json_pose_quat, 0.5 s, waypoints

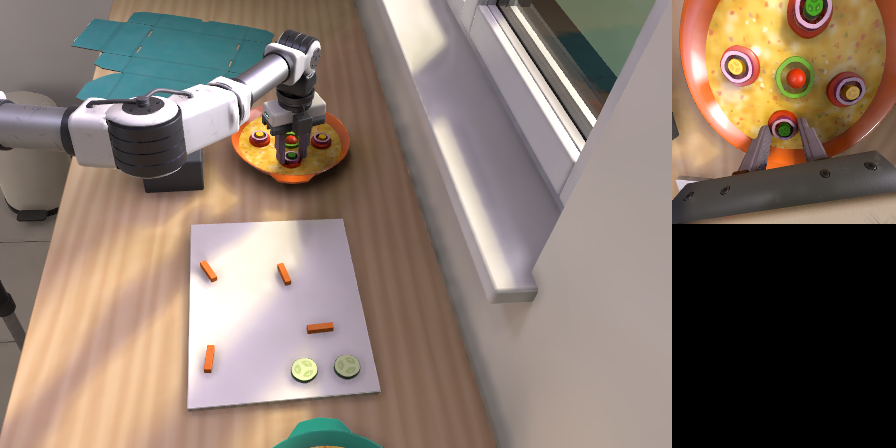R 775 258 43, 0 -1 -100, 87 49 -1, 38. Base. Camera 802 -685 815, 6 70 -71, 100 1 10
{"arm": {"position": [0.775, 0.258, 0.043], "rotation": [0.001, 0.504, 0.864, -0.005], "gripper": 0.038}, "base": [0.000, 0.000, 0.000]}

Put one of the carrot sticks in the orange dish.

{"arm": {"position": [0.775, 0.248, 0.063], "rotation": [0.000, 0.505, 0.863, -0.006], "gripper": 0.041}, "base": [-0.001, 0.000, 0.000]}
